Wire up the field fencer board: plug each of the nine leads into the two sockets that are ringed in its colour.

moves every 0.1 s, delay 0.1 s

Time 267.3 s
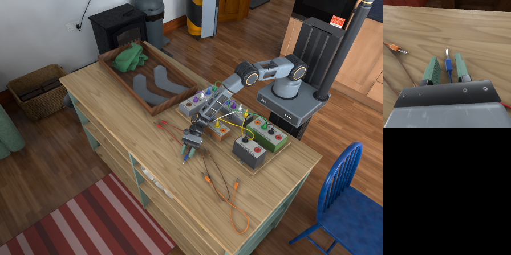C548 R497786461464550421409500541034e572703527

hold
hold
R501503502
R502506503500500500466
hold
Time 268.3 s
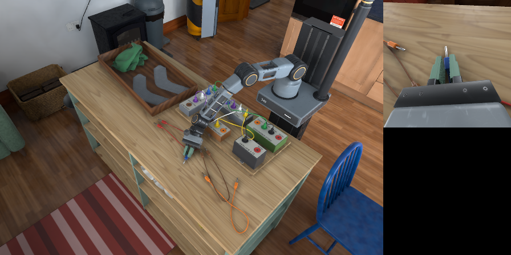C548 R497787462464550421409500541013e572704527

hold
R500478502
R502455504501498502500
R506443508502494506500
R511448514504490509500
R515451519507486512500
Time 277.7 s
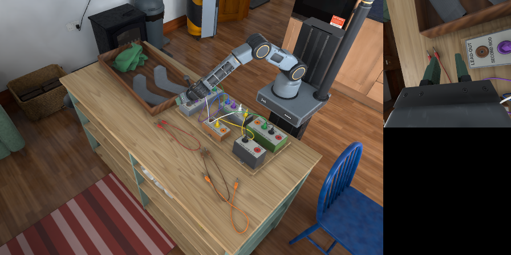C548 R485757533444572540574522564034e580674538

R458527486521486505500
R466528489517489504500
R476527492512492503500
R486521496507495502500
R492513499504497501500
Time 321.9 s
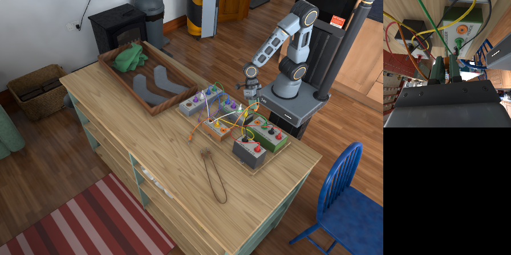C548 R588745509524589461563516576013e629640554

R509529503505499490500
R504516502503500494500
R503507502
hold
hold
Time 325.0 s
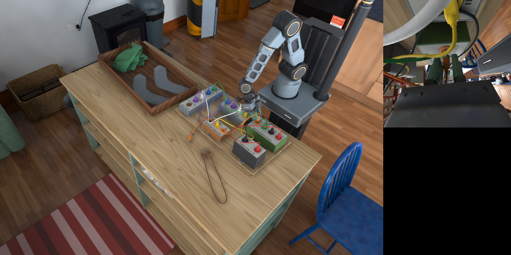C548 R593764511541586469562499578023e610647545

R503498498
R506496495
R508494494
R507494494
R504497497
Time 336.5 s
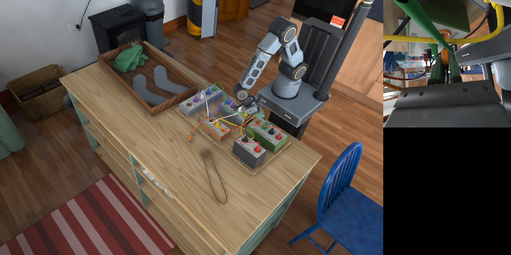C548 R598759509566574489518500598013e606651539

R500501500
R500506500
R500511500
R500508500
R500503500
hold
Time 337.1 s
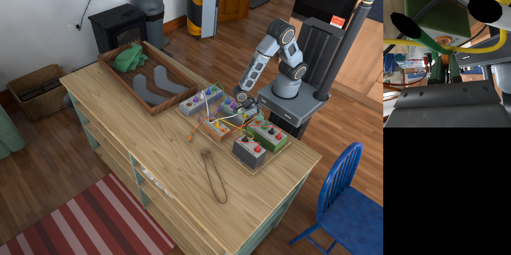C548 R598762509566574489517500598013e604652537

hold
R500511500
R500521500
R500522500
R500520500
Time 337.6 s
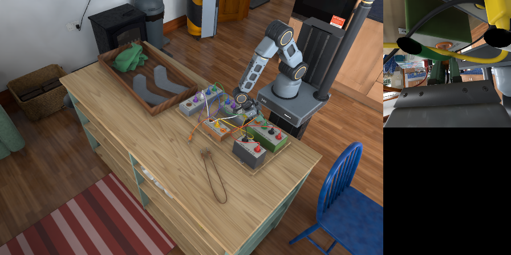C548 R598765509566574488517500598013e601654536

R500515500
R500514500
R500509500
R500504500
R500503500
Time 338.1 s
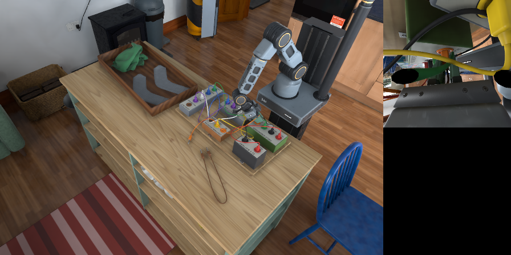C548 R598767509567574488518500598013e600656535

hold
hold
R500500500
R500498500
hold
R500499500500500500517
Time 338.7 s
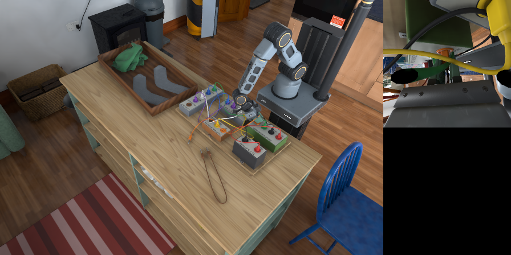C548 R598767509566574489518500598013e600655535

hold
hold
hold
hold
hold
hold
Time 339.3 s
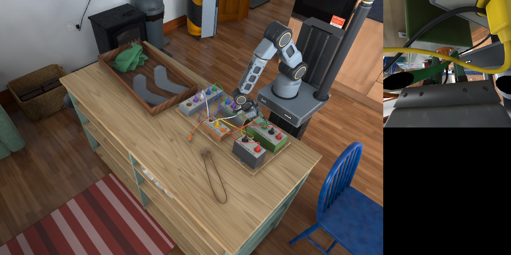C548 R598767509566574488518500598030e600655535

hold
hold
R491479500500502501504
R481459499501505502500
R474452496502511504500
R472460492504518504500
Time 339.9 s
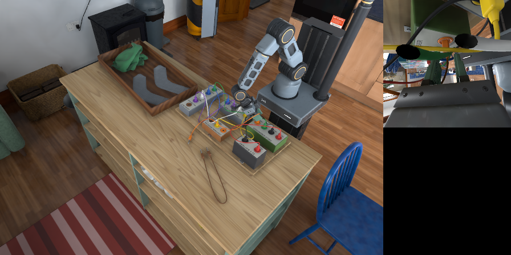C548 R594758509564575487521499598030e605651539

R471474489508526501500
R473488488512533497500
R473495488513537494500
R473497489512538492500
R472497490512538491500
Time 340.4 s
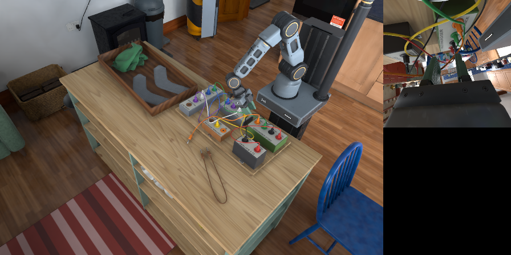C548 R579746503553579470565484574034e608648545

R471497491512538490500
R472497492511537488500
R471497492510537487500
R470497492509537486500
R469496493508538485500
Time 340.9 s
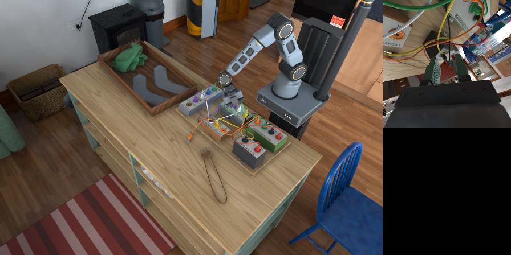C548 R564744498542578453590457510034e603650545

R469495494507537485500
R469495494506537484500
R468495494505537482500
R467495495504536481500
R467495496503535480500
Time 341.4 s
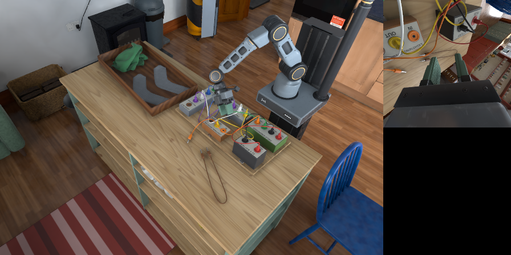C548 R547741495527574439557436449034e598653546

R468496497502535480500
R468498498501535478500
R469501499500534477500
R470506499499533475500
R471510499499533474500
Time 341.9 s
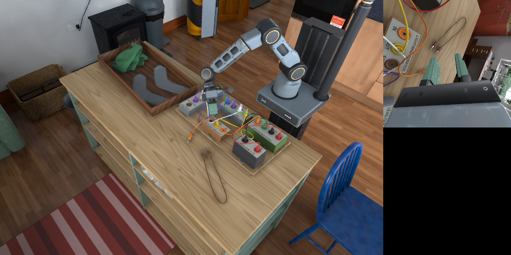C548 R529740493513569428487429430034e591658547

R473517501499532473500
R474523502498531472500
R475528502497530472500
R475533503497530471500
R476538503497529470500
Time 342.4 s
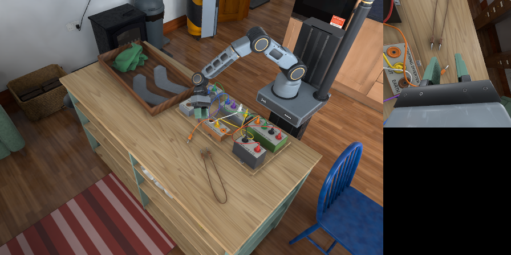C548 R515750494502563422421453460034e581669547

R477541503497528471500
R481539502497522478500
R486534502498516485500
R491525502499510491500
R495515501499506495500
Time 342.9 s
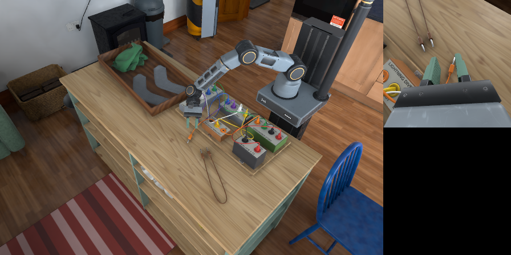C548 R504770495495559420400495502034e570686547

R498506501
R499502500500501499500
hold
hold
R500500500
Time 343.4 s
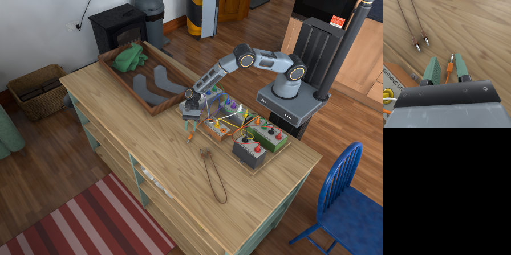C548 R502775495493559420400500508034e569690547

hold
R500499500501502499500
R500495499504510495500
R499491497508518490500
R499497497508519490500
R499505498506516493500
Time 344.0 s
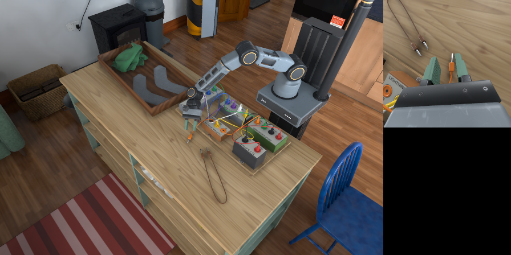C548 R502772495486566426404508526034e571685546

R499507500504510496500
R499502500502504498500
hold
hold
hold
R500515500500500500491
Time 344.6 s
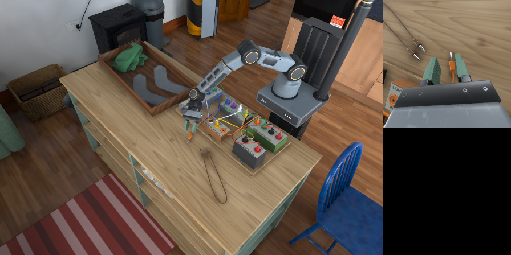C548 R501774495481570432408512538034e573683543

R500528500
R500529500
R500520500
R500513500
R499508500
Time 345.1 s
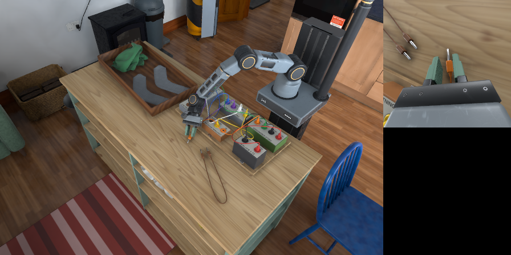C548 R501785495481570432408512538025e570690543

R500504500
hold
hold
R500500500500500500475
hold
hold
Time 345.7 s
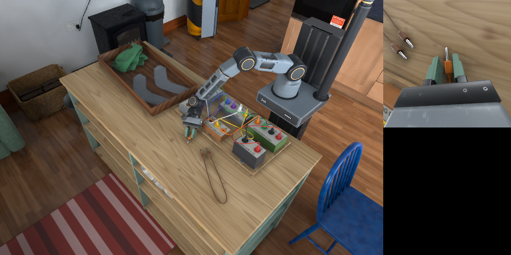C548 R501787494481570432408512538025e569692543

hold
hold
hold
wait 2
R496485496501495503500
R492474492502489506500
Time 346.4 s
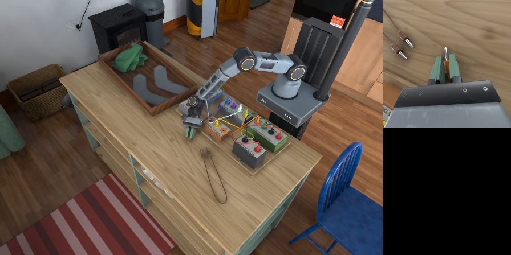C548 R501787494481570432408512538013e569692543

R490491489502486508500
R490516490502487507500
R493520494501492504500
R497509498500497502510
R500501500500500501507
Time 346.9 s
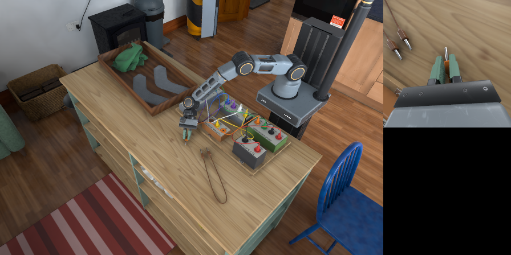C548 R497787490487571431402501519013e568698541

R500500500
R500500500500500500500
hold
R500500500
R500500500499500500500
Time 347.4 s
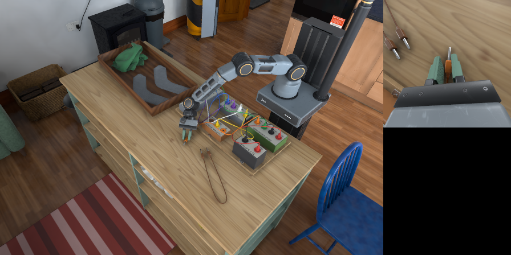C548 R497787490487571431402500519020e568699541

R501499502493500501500
R501498504486500502500
R501498505484500503500
R501499504485500503500
R500500503490500502500
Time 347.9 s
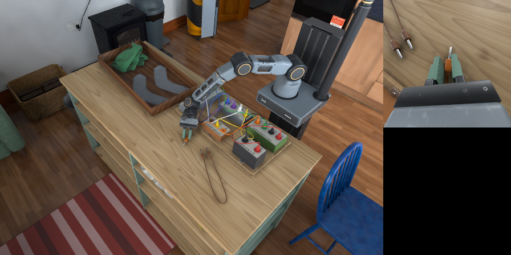C548 R497786491485558420402500518020e567700544

R500500501495500501500
hold
hold
hold
R500503500
R499505500500500500480
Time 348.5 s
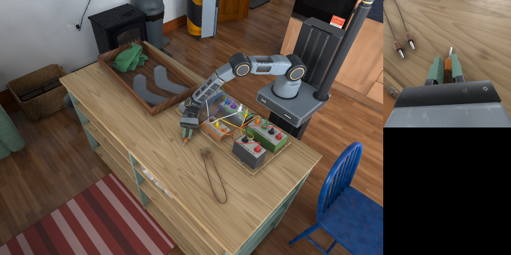C548 R497786492484550415402500519020e566703546

R499504500
hold
hold
hold
hold
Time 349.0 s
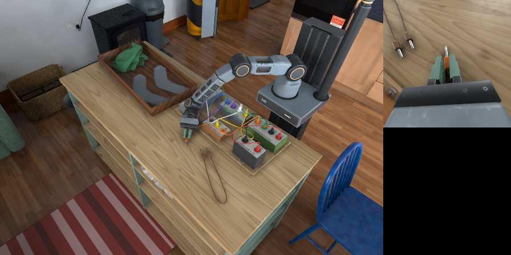C548 R497787492484549415402500518013e566704546

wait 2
R500480499501500500500
R501457499502500500500
R505445497505500500500
R508446496507500499500
R509448495508499498500
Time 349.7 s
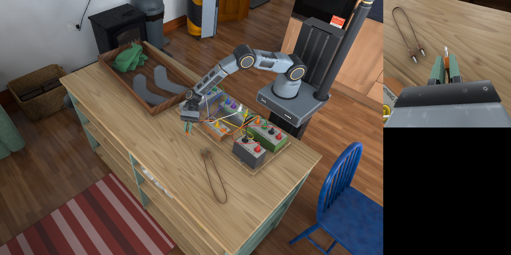C548 R498770491484554417402499519013e569691546

R510449496510499498500
R511449496511500498500
R513449496512500498500
R514449497512500498500
R514450497512499498500
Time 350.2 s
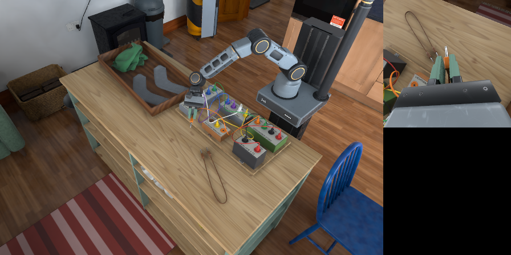C548 R504742489486570430402499518013e582668544

R515450497514499497500
R516451498515500497500
R518452500517500497500
R521454501519499497500
R525460502522499496500
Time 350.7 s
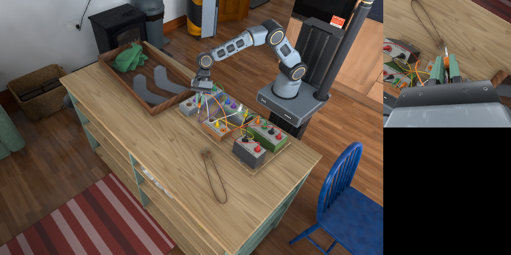C548 R513715488491587452401499517013e595656543

R528470504525500495500
R530488506527500495500
R530508506527499495500
R529528506525499495500
R528542506524499495500
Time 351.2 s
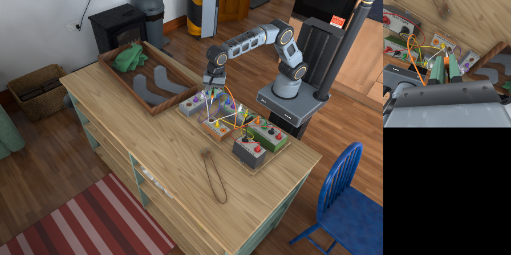C548 R529708491498600496401499516013e602653537

R525549506522500496500
R522551505520500497500
R519551504517499497500
R517550503515499497500
R516550502514500497500
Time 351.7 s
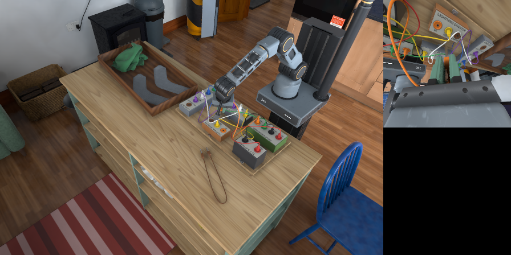C548 R541734494504594533401499514013e602657529

R515549501513500498500
R510546501509500498500
R505540500505500499500
R502528500
R502516500501500500500
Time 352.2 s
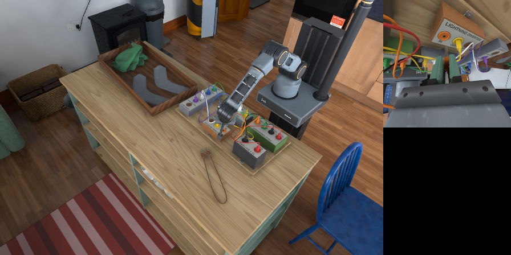C548 R546758495507587549401500515013e596668519

R501507500
R500503500
hold
hold
hold
R501504501
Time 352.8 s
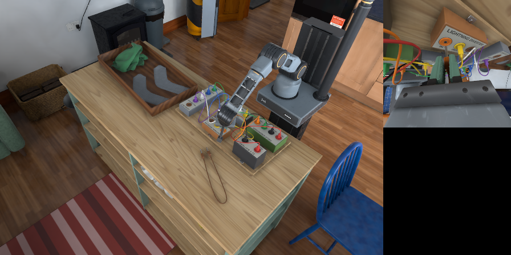C548 R547761495507587550401500515013e595671517

R501508503501499501500
R501509502
R501508501
R500509500
R499510500
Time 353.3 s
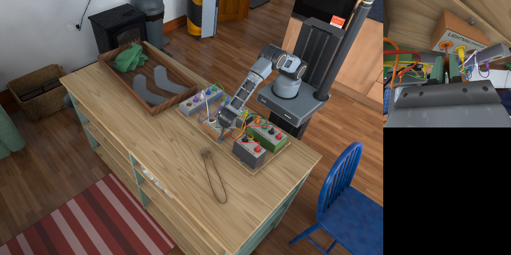C548 R547765495506586550401499514013e595672517

R500507500
R500503500
hold
hold
R500512500
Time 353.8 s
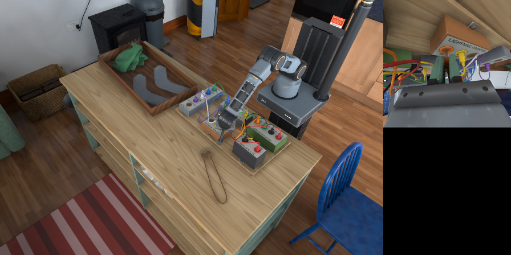C548 R547768495506586550401499514013e594673516

R500523500
R500524500
R500521500
R500516500
R500515500
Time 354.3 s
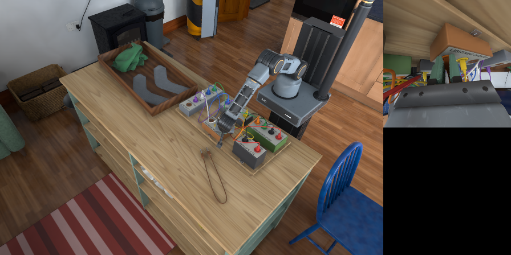C548 R547773495506585552401498514013e592677514

R500509500
R500502500
R500501500
hold
hold
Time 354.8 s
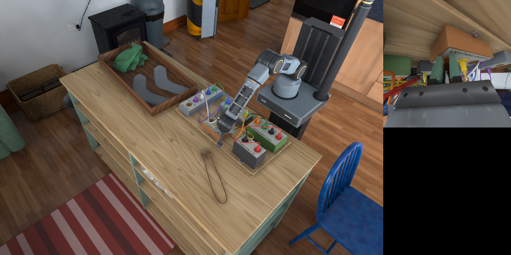C548 R547773495506586551401499514013e592677514

R500499499
R500498499
hold
R500499499499501500517
hold
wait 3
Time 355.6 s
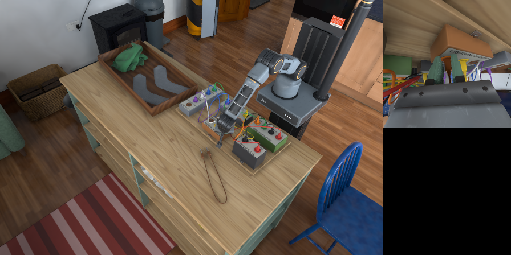C548 R547773495506586550401499514024e592676515

hold
hold
hold
R499479493500498500504
R497460485500494498500
R494460482498483493500
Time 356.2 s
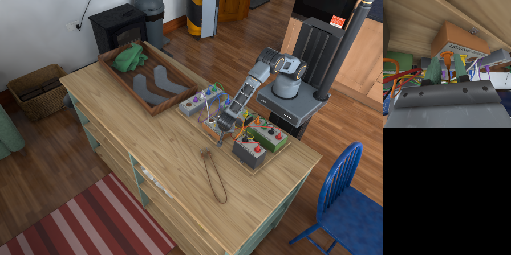C548 R546767493505586550401499512030e593675515

R491472484497472488500
R489481486497465486500
R489486488498462485500
R488489489499461485500
R488492489499461485500
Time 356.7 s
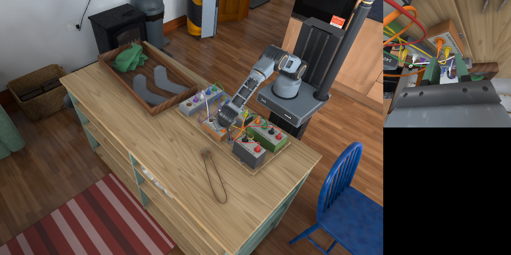C548 R541754485498588547412521457034e596672515

R489493489500460485500
R490494490501460484500
R491497490502461484500
R491499491503461485500
R492500491504461485500
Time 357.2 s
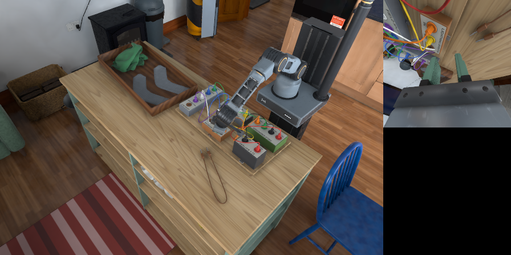C548 R536752480491590544473540412034e596674514

R492502492505461485500
R493505492505461484500
R493507493506461484500
R494509493507462484500
R494512493507462484500
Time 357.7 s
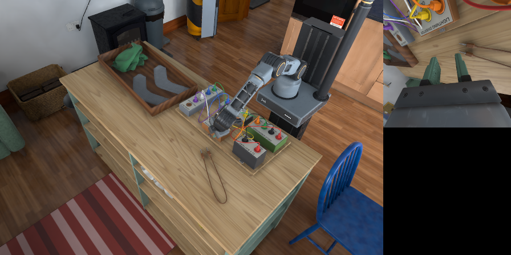C548 R532754475486589543548545425034e594678511

R494514494507462484500
R494515495508462483500
R495517495509462483500
R495519494509462483500
R495519494509462483500
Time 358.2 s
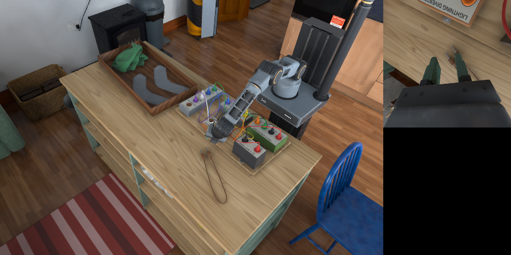C548 R529762472482588545595528483034e592686508

R495521494509463483500
R495523495507471487500
R497524496505480491500
R498519498503488494500
R499512499501493497500
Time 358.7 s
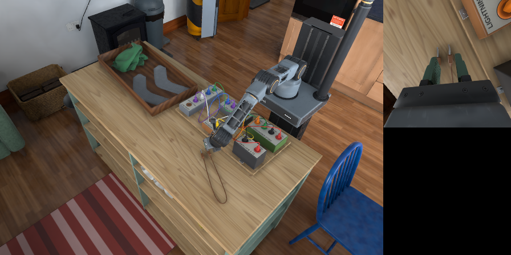C548 R527774470480586546593502536034e590698504

R499505500500496499500
R500502500
hold
hold
hold
R501514500500501499496
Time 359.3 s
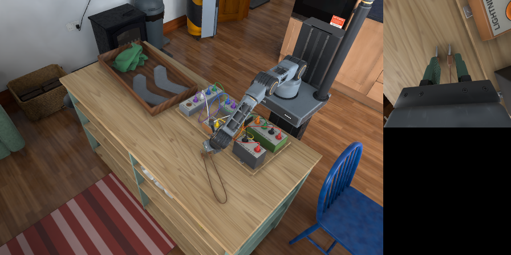C548 R526776469479587545591500541034e590700504

R501527501
R501528501
R500520500
R500513500
R500509500
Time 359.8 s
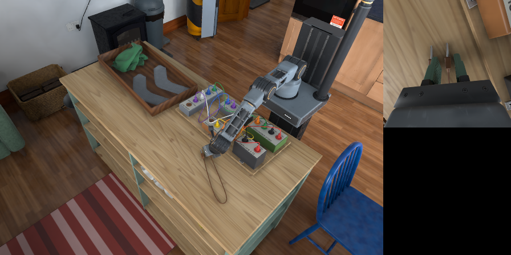C548 R527786470480587546592499540030e589707503

hold
hold
R500500500500500500470
R500500500
hold
hold
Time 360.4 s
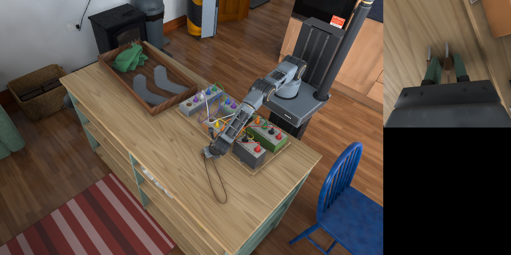C548 R527789470480587546592500540030e589709503

hold
hold
hold
hold
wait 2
R496481505501499500500
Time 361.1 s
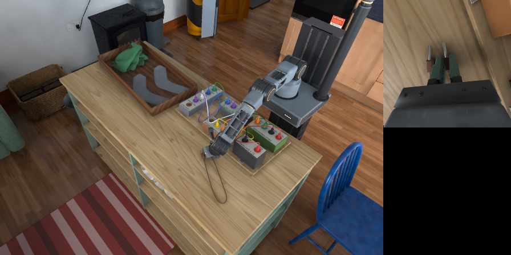C548 R527789470480587546592500540013e589709503

R490465512501497500500
R481471524500494499500
R472490534500491498500
R466499538500489499500
R465500537500489500500
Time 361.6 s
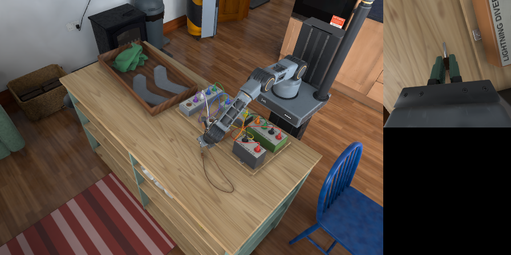C548 R517779481477587544587498550013e586698508

R465499536500489501500
R465502534500489501500
R472516526500492502500
R481529518500494502500
R491525508
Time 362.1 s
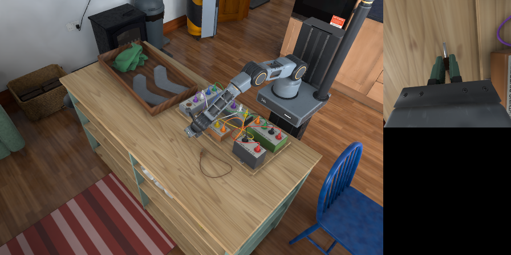C548 R500783498468587539576499565013e579697518

R497512502500499500510
R500503500499500500507
hold
hold
hold
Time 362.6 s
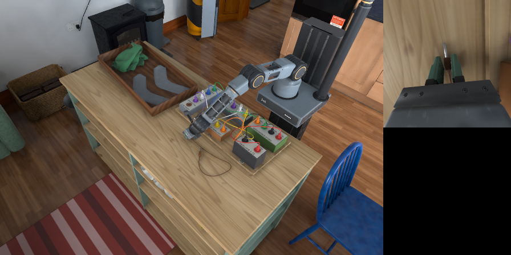C548 R499788499467587537575500566020e577701519

hold
R500500499502500501500
R501498499508500506500
R502496498514500512500
R502495497517500515500
